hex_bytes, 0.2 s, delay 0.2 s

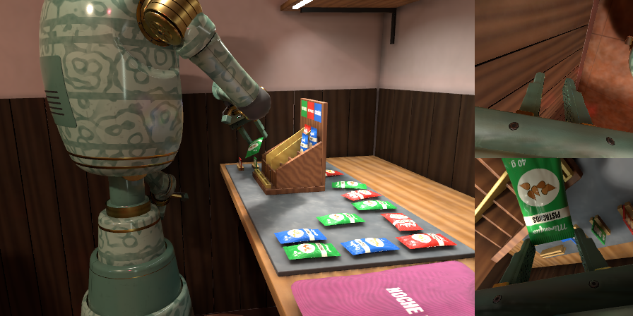R 66 230 1332, 52 85 13, -81 44 39, 53. L -314 533 1348, -25 80 55, -5 56 -83, 26. Base. Camera 1179, 0 22 98, 100 2 0

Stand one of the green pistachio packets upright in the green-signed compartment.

6D259F7899B6612B30883800800800800800800C2F800800800
